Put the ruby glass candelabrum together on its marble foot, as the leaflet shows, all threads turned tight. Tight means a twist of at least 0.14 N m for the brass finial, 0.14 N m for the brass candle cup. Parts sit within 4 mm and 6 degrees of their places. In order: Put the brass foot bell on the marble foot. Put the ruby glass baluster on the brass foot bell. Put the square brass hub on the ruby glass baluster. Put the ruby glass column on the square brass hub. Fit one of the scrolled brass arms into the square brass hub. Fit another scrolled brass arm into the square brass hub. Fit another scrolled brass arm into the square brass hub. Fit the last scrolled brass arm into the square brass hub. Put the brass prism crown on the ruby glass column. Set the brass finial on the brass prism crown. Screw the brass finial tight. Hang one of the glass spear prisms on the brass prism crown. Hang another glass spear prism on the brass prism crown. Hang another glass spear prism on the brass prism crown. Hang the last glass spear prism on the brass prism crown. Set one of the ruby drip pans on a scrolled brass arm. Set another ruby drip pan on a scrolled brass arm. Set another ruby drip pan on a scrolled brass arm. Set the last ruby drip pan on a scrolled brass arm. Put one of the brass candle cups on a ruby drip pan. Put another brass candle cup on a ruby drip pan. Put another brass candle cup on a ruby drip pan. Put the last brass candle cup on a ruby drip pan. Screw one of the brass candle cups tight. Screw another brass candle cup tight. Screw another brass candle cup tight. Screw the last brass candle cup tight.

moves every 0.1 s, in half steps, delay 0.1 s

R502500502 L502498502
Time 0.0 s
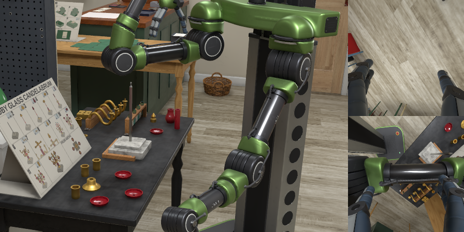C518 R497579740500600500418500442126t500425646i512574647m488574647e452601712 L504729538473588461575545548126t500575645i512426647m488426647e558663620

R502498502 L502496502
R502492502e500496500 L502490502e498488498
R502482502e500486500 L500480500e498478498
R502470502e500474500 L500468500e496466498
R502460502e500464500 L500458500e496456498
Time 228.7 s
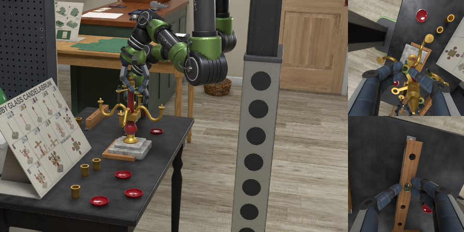C518 R465668786509600500600491503015t500484645i512517647m488516647e545586737 L469622692510599500401510496012t500514646i512485647m488486647e523585620

Rt500505500i500495500 Lt500513500i500488500m500488500
Rt500505500i500495500 Lt500520500i500481500m500481500
Rt500505500i500495500 Lt500524499i500478500m500478500
Rt500502499i500498499m500497499 Li500484500
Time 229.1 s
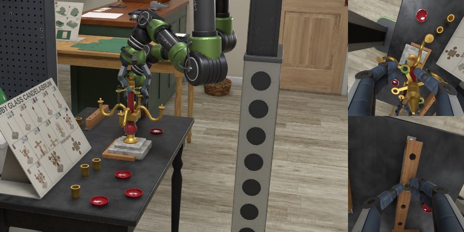C518 R465668786509600500600491503010t500488646i512514647m488516647e545586737 L469622692510599500401510496047t500533646i512468647m488469647e523585620

Rt500504497i500495497m500495498
Rt500506497i500494497m500494498 Lt500503500
R502498500
R502484500i500496499 L502498500
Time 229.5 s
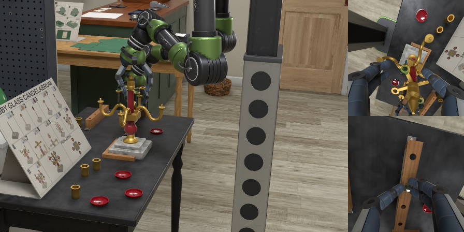C518 R465668786509600500600491503008t500488645i512512646m488514646e545586737 L469622692510599500401510496065t500542645i512460647m488460647e523585620

R502468500
R502452500 L502496500
R502446500 L502494500
R502444500t500504498i500497499m500497499 L502478498
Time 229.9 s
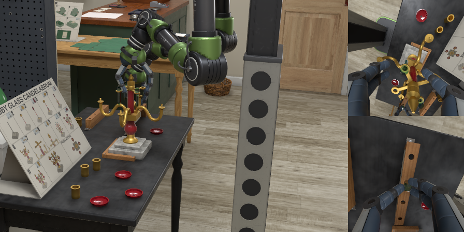C518 R465662786509600500600491503008t500488645i512513646m488514646e546586736 L469622692510599500401510496065t500542646i512459647m488460647e523585620

R502444500 L501462494500496500500
R502444498 L496454474502480502500
R501442494500496500500t500504499 L491462451502460502500
R503434477502484500500 L483492416500442500500
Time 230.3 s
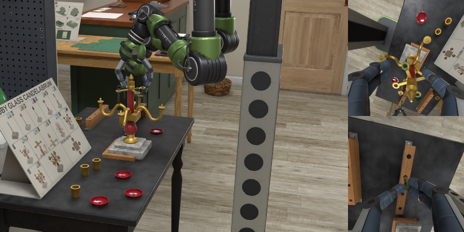C518 R465653786509600500600491504008t500488645i512513646m488514646e547586735 L468616689509600502401510488065t500542646i512459647m488460647e524585620

R506422454502470500500 L478522390498432500500
R508412426502458500500 L474548375498430500500
R512408405502450500500t500505498 L474560373496432501500
R513410391500448500500i500496499m500496499 L474566373496434501500
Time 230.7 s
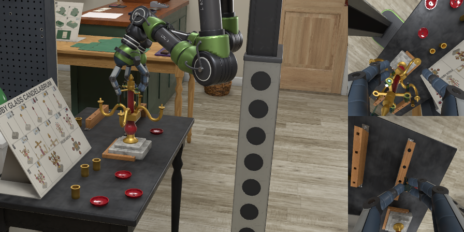C518 R466639776508600504597491523008t500488645i512513646m488514646e552585733 L464621670509599505413510451065t500542646i512459647m488460647e533583616

R515414382498448500500t500506498 L475570377494436501500
R514416380498448498500 L475572377495438503500
R514418378496448499500i500495498 L475574379493438504500
R513422376496448499500m500495498 L475574379493440504500
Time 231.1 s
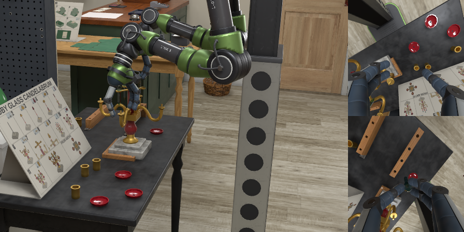C518 R468625757507600506586491551008t500489645i512513647m488515647e559584734 L459633650506600506436508423065t500542646i512459647m488460647e542581619

R513424374496448499500 L475576379493440504500
R515424374496448499500 L475576379493440504500
R514426372496446499500 L473578381493440504500
R514428372496446499500 L474578383493440504500
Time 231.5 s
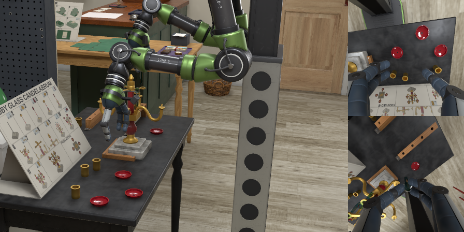C518 R470613736505600507567491574008t500489645i512513646m488514646e560584740 L455645630503600504466505406065t500542646i512459647m488460647e543582628

R514434370496444499500 L474582383493440504500
R514444370498438498500 L474584385493438504500
R515460376500436498500 L477588388492436502500
R512490405500448498500 L480592400494436501500
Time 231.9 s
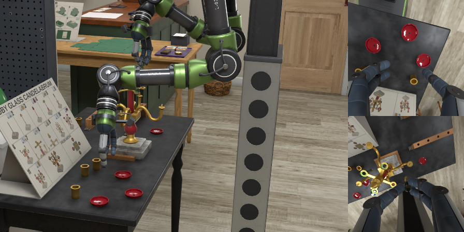C518 R473603715503600508538491592008t500489645i512513646m488514646e552585744 L451659611501600502501502400065t500542646i512459647m488460647e534585635

R509516439500464498500 L481592416494440501500
R504522470500480500500 L488582445497456503500
L493564471
R503504497 L500540490498490500500
